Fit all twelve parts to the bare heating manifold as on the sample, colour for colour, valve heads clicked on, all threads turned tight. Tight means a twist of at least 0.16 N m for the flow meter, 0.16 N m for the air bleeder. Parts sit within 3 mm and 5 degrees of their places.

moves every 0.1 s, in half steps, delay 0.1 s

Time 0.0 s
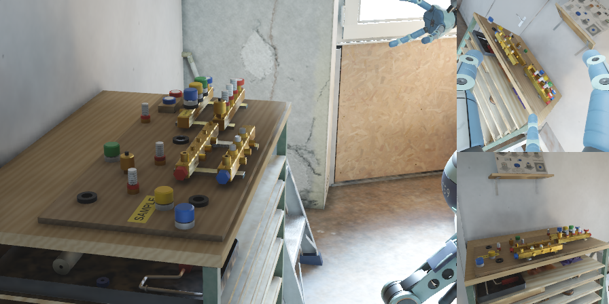C522 R622604749411507456456475586142t500418647i571541647m429541647e658537720

hold
B503498497
B512494489
B524489478
B535483467
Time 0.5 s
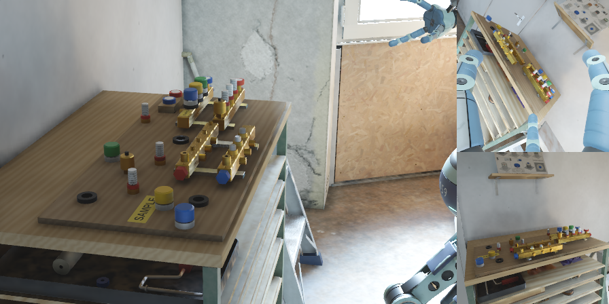C522 R621604751410507458458475587142t500418647i571541647m429541647e656537721

B544478458
B550474452
B554471448
B556470447
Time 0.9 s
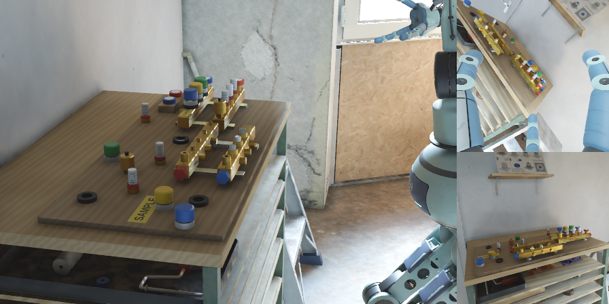C522 R610604761405507470469475592142t500418647i571541647m429541647e643537726

B555471448
B551474452
B544477457
B536481464
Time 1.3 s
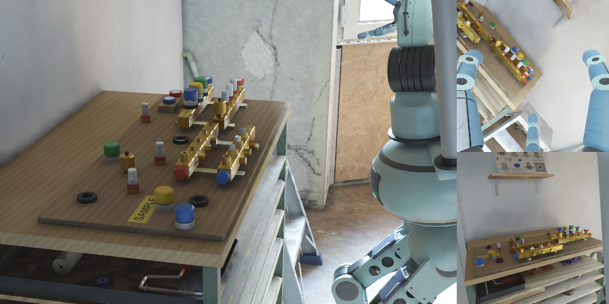C522 R599605776401507485483475595142t500418647i571541647m429541647e627537737

B526487474
B515493486
hold
hold
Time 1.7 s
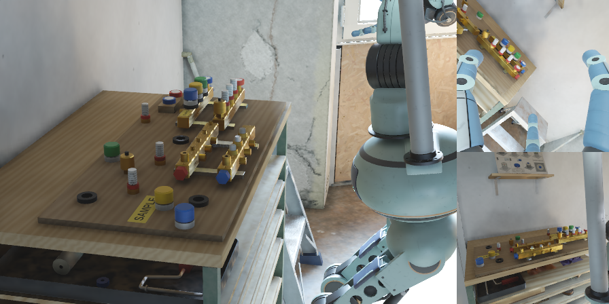C522 R595605783401507491490475596142t500418647i571541647m429541647e619538743

R491504489511488499500t500503500i497498500m503498500 B500500500
R469508478522478495500t500512500i490494500m510494500
R447512467526474493500i490494500m510494500
R439516452524474494500t500510499i491495499m509495499
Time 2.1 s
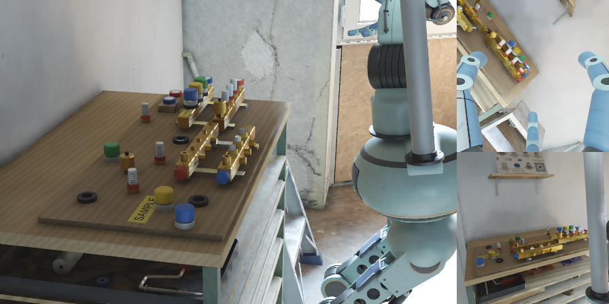C522 R591606780402511482479465592131t500426647i564537647m436537647e617537743

R433520441524474494500t500506500i491495500m509495500
R428520442526474493500t500505500i490495500m510495500
R424520442526472493500t500505500i490494500m510494500
R426520441524472494500t500507500i490494500m510494500
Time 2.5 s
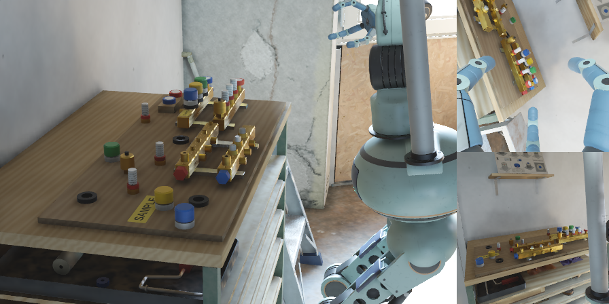C522 R576610767408521466460451577108t500435647i552530647m448530647e606534738

R427522440524474494500t500508500i490494500m510494500
R426522441526474493500t500508500i490494500m510494500
R426520441526474493500t500508500i490494500m510494500
R426520441526474493500t500509500i490494500m510494500
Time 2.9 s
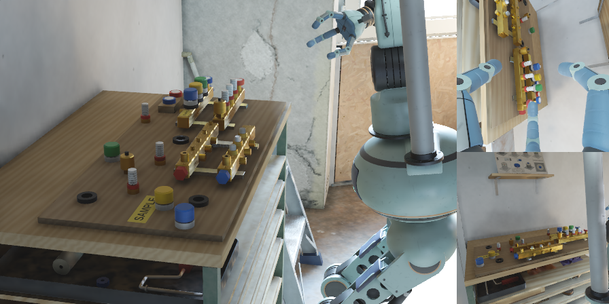C522 R560615753418532453444440557083t500445647i540523647m460523647e595531729

R426520441527474494500t500509500i489494500m511494500
R426520441524474494500t500511500i489494500m511494500
R423520440524474494500t500512500i489494500m511494500
R423520440526476493500t500512500i494496500m506496500
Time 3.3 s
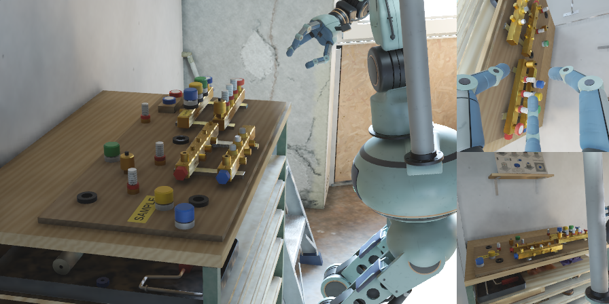C522 R544621739430546445432435533055t500457647i528516647m472516647e589528717

R426520441526476493500t500512500i495497500m505497500
R426520441527474494500t500513500i496498500m504498500
R424520442525474495500t500504499i493496498m507496498
R424520442524476494500t500515494i479488489m521488489
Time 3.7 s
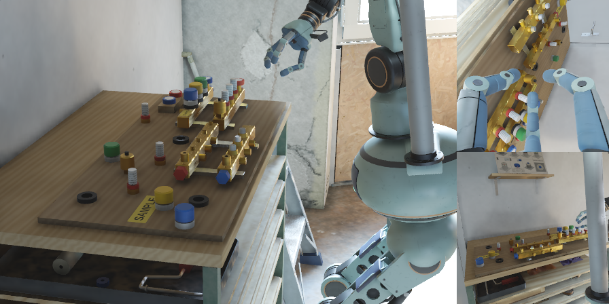C522 R528625726444560443425434505035t500473647i521512647m479512647e588527706

R423520440524476494500t500505499i494497498m506497498
R423520440525476495500t500513495i488493493m512493493
R423520440527476494500t500496503i512507505m488507505
R421520441527474494500i511506505m489506505
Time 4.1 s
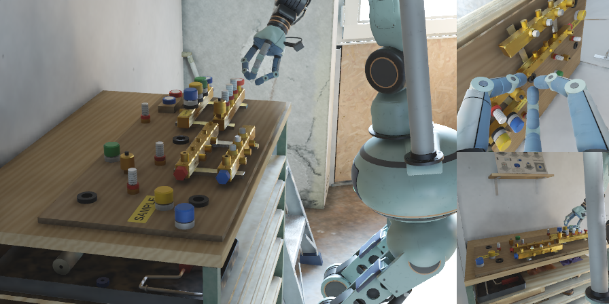C522 R513630712458573445423439478007t500484643i508505641m492505641e587527704

R420520439525474495500
R420520439524476494500
R422520438524476494500
R422522438525474495500
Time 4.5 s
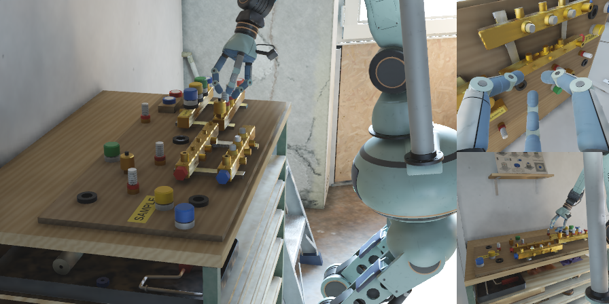C522 R496635699472584454428450452030t500477646i520511647m480511647e580529705

R422522438525474495500
R423522436525476495500
R424522437525476495500
R424522437525474495500
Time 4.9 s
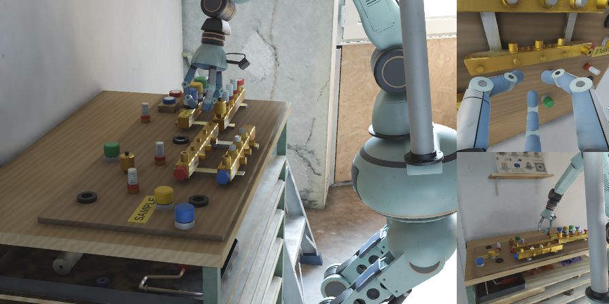C522 R480640685484593466437464431030t500477647i520511647m480511647e565534704

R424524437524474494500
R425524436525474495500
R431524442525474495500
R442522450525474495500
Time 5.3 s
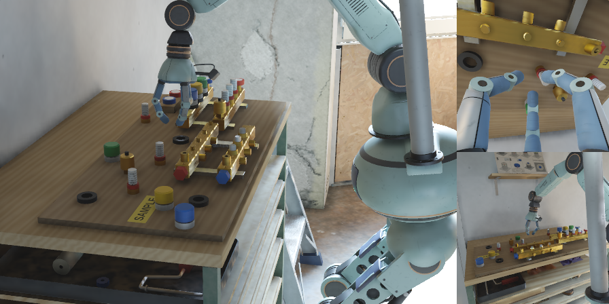C522 R464645672494598482452482414030t500477647i520511647m480511647e547545696

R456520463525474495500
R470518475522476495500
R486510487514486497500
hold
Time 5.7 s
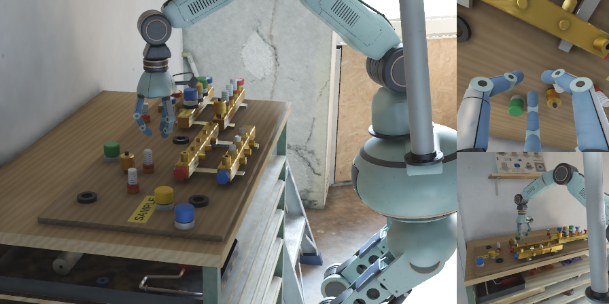C522 R456650665500600500468500405030t500477647i520511647m480511647e534558686

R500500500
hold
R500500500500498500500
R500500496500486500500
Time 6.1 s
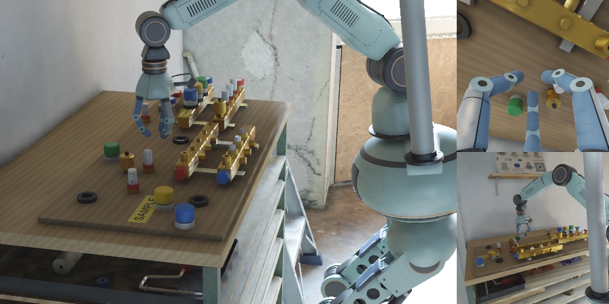C522 R456650665500600500469500405030t500477647i520511647m480511647e534558686

R496500489500474500500
R494500481500468500500
R492500477500468500500
R489498472498468501500
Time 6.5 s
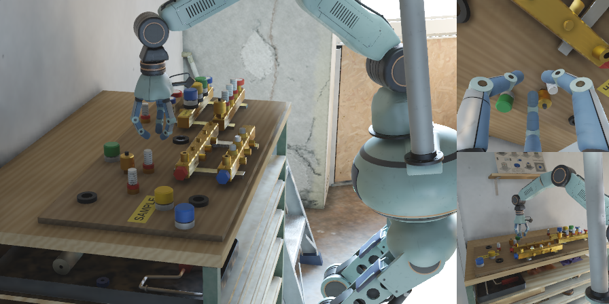C522 R455649662500600500488500401030t500477647i520511647m480511647e534559685

R488498466498468501500
R488500466500468500500
R489502467500468500500
R489504472500468500500
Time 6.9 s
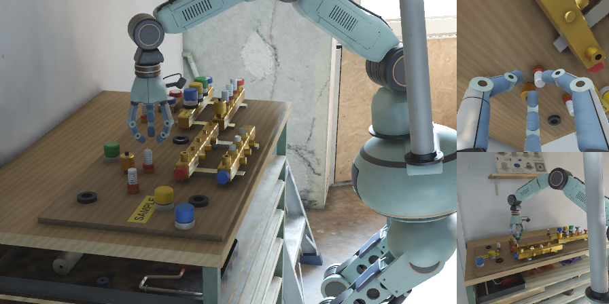C522 R452649655500600500512500401030t500477647i520511647m480511647e532562682

R493506479500468500500
R495508487500468500500
R496508493500470500500
R498504497498482501500
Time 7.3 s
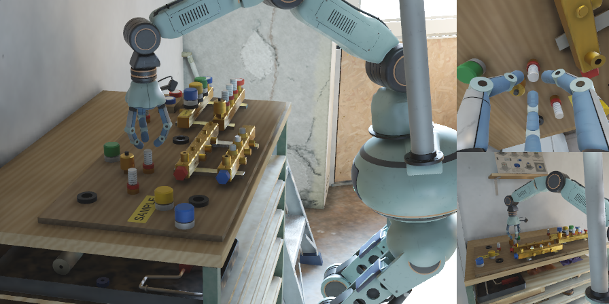C522 R451651651500600500536500407030t500477647i520511647m480511647e530565679

hold
R500500500500500500500
R500500500
R500502500
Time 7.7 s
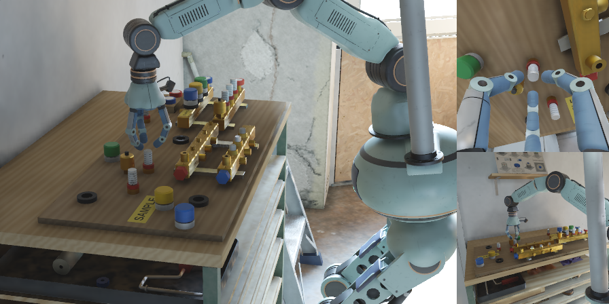C522 R451651651500600500540500408030t500477647i520511647m480511647e530566679

R500512500
R500524500
R500532500502500499500
R500532500
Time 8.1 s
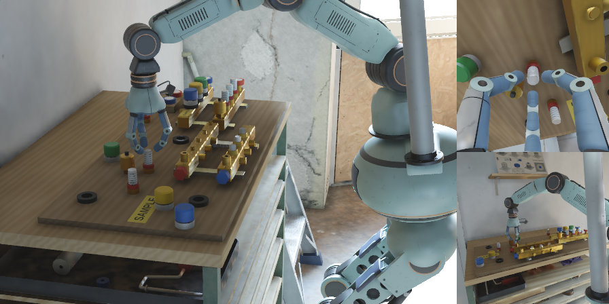C522 R451654651500600500540500408030t500477647i520511647m480511647e529567679

R500522500
R501510502
hold
R500502500
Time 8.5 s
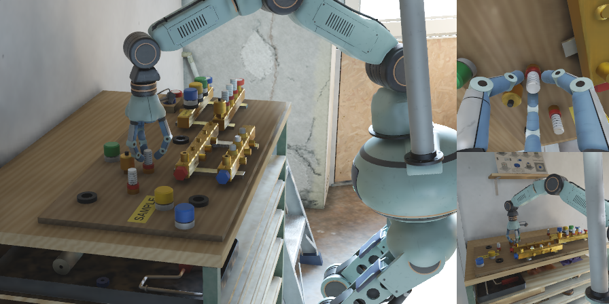C522 R451659651500600501540500408030t500477647i520511647m480511647e528569678

hold
hold
Rt500505500i496498500m504498500
hold
Rt500505500i495497500m505497500
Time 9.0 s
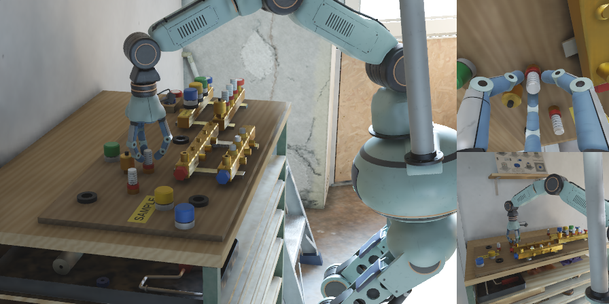C522 R451659651500600501540500408029t500478647i519511647m481511647e528569678

Rt500505500i495497500m505497500
Rt500501499i498499499m502499499
Rt500506497i492495496m508495496
Rt500512494i485491491m514492491
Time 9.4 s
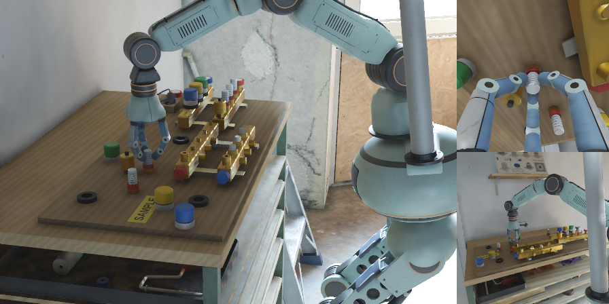C522 R451659651500600501540500408017t500483646i514508647m486508646e528569678

Rt500514494i483490490m517490490
R500496500t500513494
R502484499500494500500t500513494i483490490
R504470500500486500500
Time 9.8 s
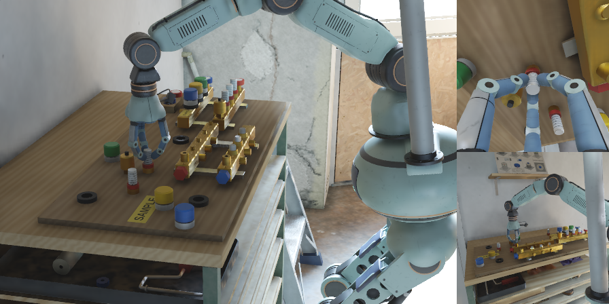C522 R451658651500600501540500408013t500485645i513507646m487507645e528568678

R516456505499478498500
R530446508499472498500
R546446513498468501500
R562452516500466500500t500514493i483490489m517490489
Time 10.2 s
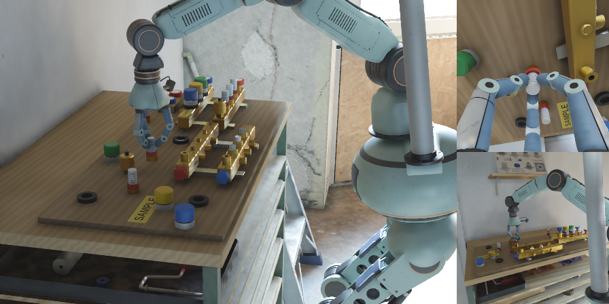C522 R454650652500600500554500416013t500485646i513507646m487507645e532562680

R570460518499468498500t500515492i481489488m519490488
R570468518499468498500t500517491i479487486m521488486
R565480518500468500500t500518490i478486484m522487485
R556492514500468500500
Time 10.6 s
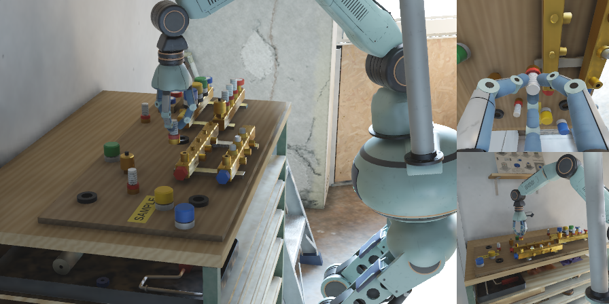C522 R468641655500600499573500432013t500486645i513507646m488507645e544548684

R535508510501472497500
R516518505501478497500
R504514503
R501504502500496500500
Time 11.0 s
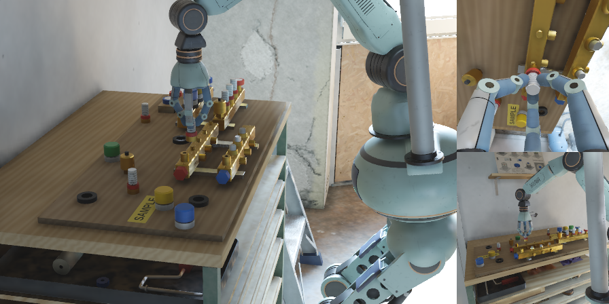C522 R477642658500600500586500448013t500486645i513507645m488507645e550543687

R500500500
hold
hold
R500504500
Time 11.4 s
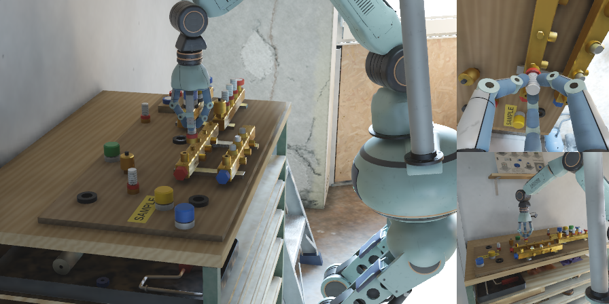C522 R477643658500600500587500450013t500486645i513507645m488507645e550543687

R500510500
R499512503
R499512503
R500510500
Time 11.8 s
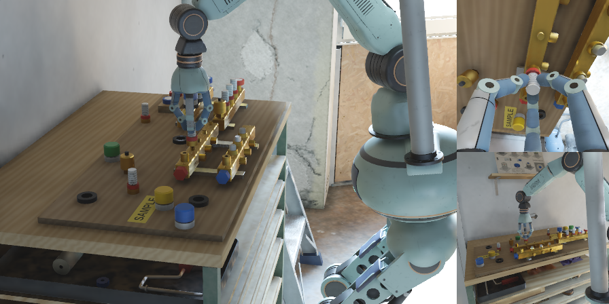C522 R477645658500600500587500450013t500486645i513507645m488507645e549544687

R500510500
R500510500
R500510500
R500510500
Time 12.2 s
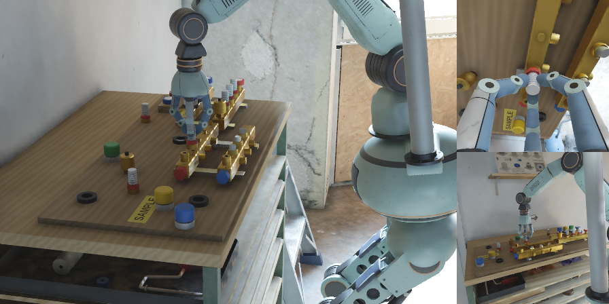C522 R477647658500600500587500450013t500486645i513507645m488507645e548545686

R500500500
hold
hold
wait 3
R500500500500502500500
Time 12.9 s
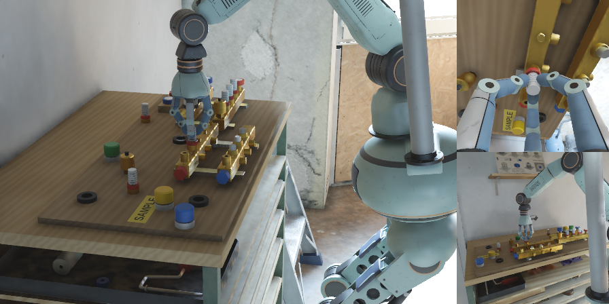C522 R477647658500600500587500450013t500486645i513507645m488507645e548544686

R500500500500532500500
R500500500500574500500
R500500500500600500500
R500500500500606500500
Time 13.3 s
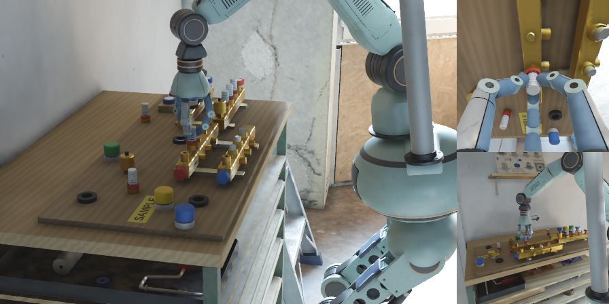C522 R477647658500600500563500422013t500486645i513507645m488508645e548544686

R500500500500606500500
R502500499500606500500i477488485
R502500499500606500500
R502500499500606500500
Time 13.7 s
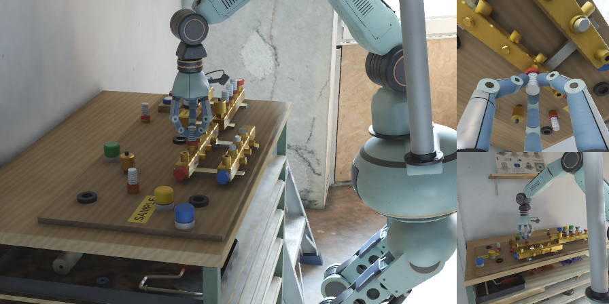C522 R477647658500600500489499401013t500486645i513507645m488507645e549544686

R502500499500606500500
R501500497500606500500
R501500497500608500500
R501500497500608500500
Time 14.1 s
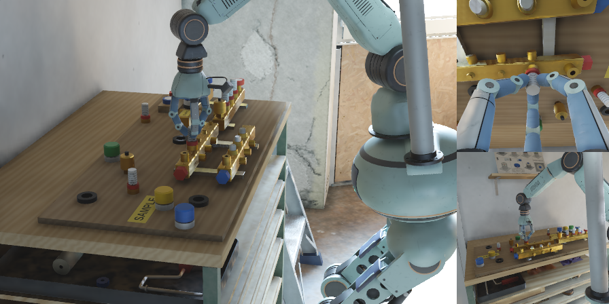C522 R477647658500600500421500439013t500486645i512507645m488507645e549544686

R501500497500608500500
R501500497500606500500
R501500497500606500500
R500500496500608500500
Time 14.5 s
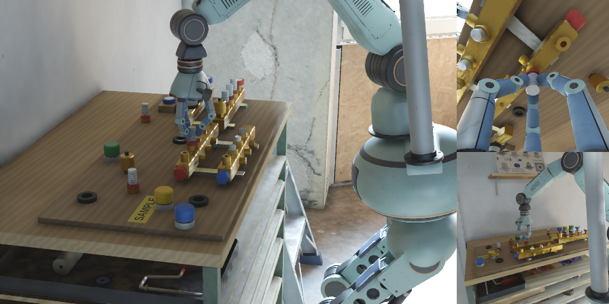C522 R477647658500600499401500514013t500486645i512507645m487508645e549544686

R500500496500608500500
R498500497500606500500
R498500497500606500500
R498500497500608500500
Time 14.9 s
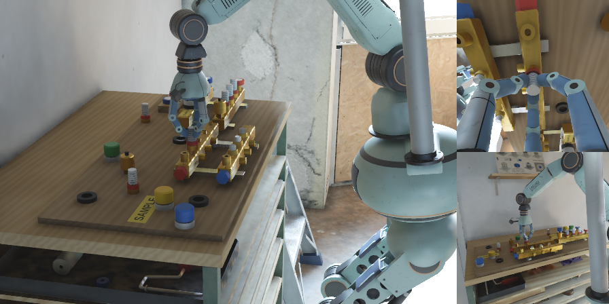C522 R477647658500600499441501581013t500486645i512508645m487508646e548545686

R498500497500606500500
R498500497503606501500
R499500498503606501500
R497500499501608502500t500515492i480488487m520487487
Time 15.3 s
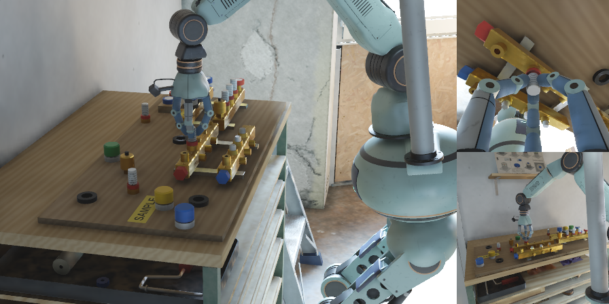C522 R477647658500600500517500599013t500487645i512508646m488508646e548545686

R497500499500606500500t500507497i490494495m509494495
R497500499500604500500t500499500i500501500m499500500
R499500498500574500500t500497500i502501500m498501500
R499502498500534500500t500496500i503502500m497501500
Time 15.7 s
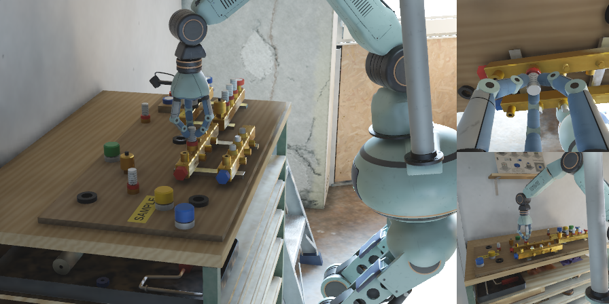C522 R477647658500600499581500559016t500485646i514509646m486510646e548545686

R500502500
hold
R500500500500498500500
R500500500500466500500t500498500i501500500m498500500
R500500500500424500500t500498501i502500500
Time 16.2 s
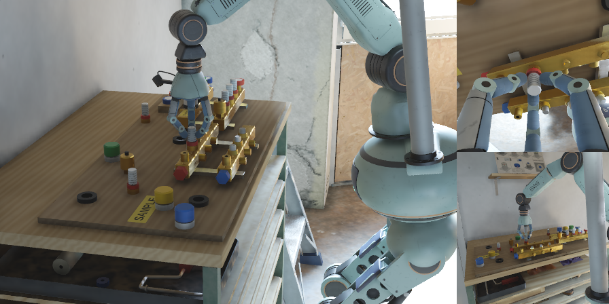C522 R477647658501600499585500553021t500482646i516510646m484510646e548545686

R500500500500398500500t500498501m498501500
R503500501500392500500t500498501
R503500501498392501500i501501500
R501500502498394501500
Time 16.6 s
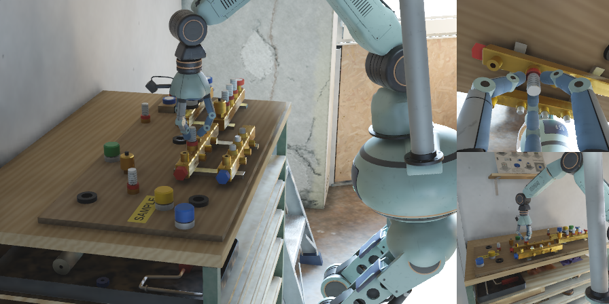C522 R477647658500600500533500594025t500479646i518510646m482511646e548545686

R500500500500392500500
R500500500499392498500
R500500500499392498500
R498500501500392500500
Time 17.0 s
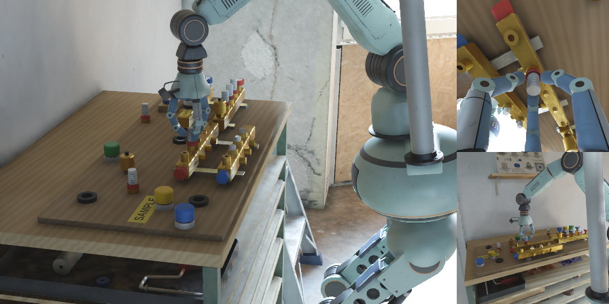C522 R477648658500600500455501589027t500479647i519511646m482511646e548545686

R500500500500392500500
R500500500500390500500
R500500500499392498500
R500500500499392498500
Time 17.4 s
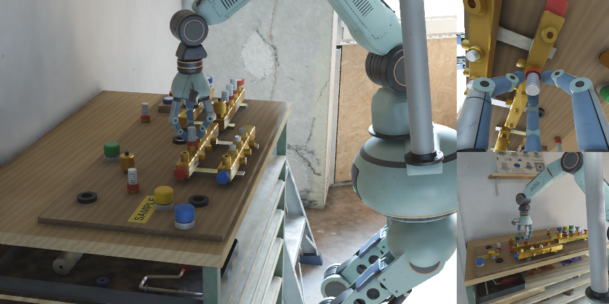C522 R477648658500600500404500528027t500479647i519511646m482511646e548545686

R500500500500392500500
R500500500498392501500
R500500500499392498500
R500500500500392500500
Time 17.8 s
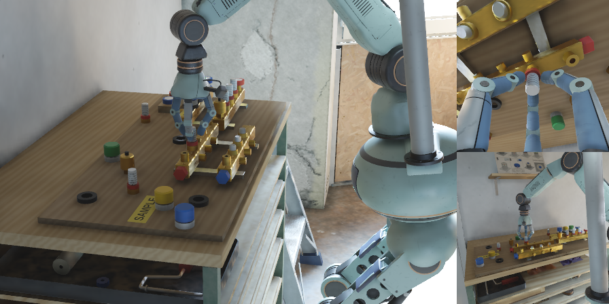C522 R477648658500600499413500450027t500479647i519511646m482511646e548545686

R499500498500392500500
R500498500500392500500
R500500500499392498500
R500500500499392498500
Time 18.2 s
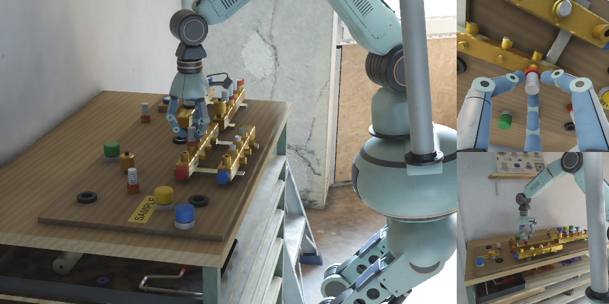C522 R477647658500600500477500403027t500479647i519511646m482511646e548545686

R500500500500390500500
R500500500498392501500t500502500i499499500m501499500
R500500500498392501500t500505500i497498500m503498500
R500500500500394500500t500505500
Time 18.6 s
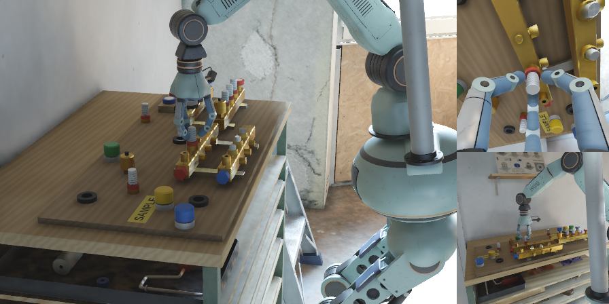C522 R477647658500600499555499416026t500479647i519511646m482511646e548545686

R500500500500424500500t500505500i496498500m503498500
R500500500500468500500i496498500m503498500
Rt500500499m503498501
Rt500506497i494496497m506496497
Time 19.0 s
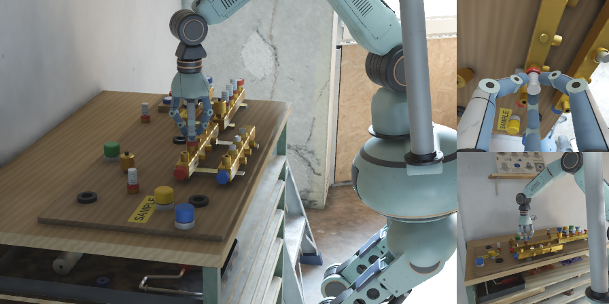C522 R477647658500600499590500457017t500484647i515509646m485509646e548545686

Rt500514493i485491491m515492491
R500500500500532500500t500521489i477487484m522487484
R500500500500576500500t500516491i482489488m517490488
R502500499500602500500t500513493i485491490m514491491
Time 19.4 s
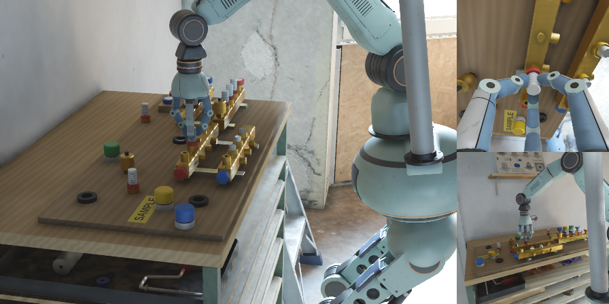C522 R477648658500600499582500442013t500486646i513508646m488507645e548545686

R502498499500608500500t500514493i483490489m515490490
R502498499500608500500t500517491i480489487m518489488
R502498499502608499500t500519490i478488485m520488486
R502498499502608499500t500519489
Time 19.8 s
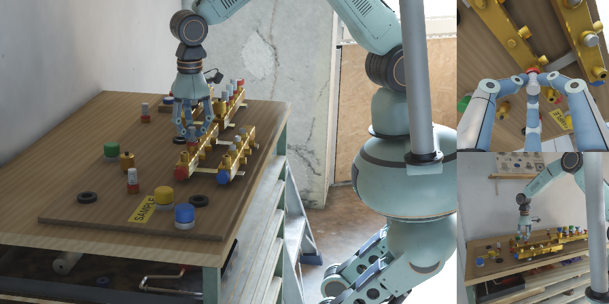C522 R477648658500600499515499401013t500486646i513507645m488507645e548545686

R502498499500608500500
R502498499501608502500
R501498497500608500500
R501498497500608500500
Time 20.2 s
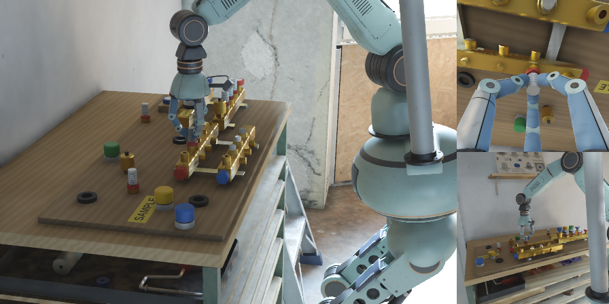C522 R477648658500600500430500428013t500486646i513507645m488507645e548545686

R499498498500608500500
R499498498501608502500
R499498498501608502500
R499498498500608500500
